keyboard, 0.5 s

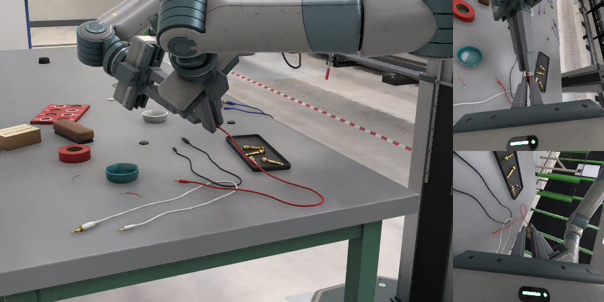R -50 270 1030, 76 37 -53, 36 -92 -12, 14. L -21 281 1004, 13 71 69, 64 -59 49, 7. Base. Camera 387, 0 32 95, 100 -1 0

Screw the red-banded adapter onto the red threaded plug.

R> k46 q22 j32 L> x7
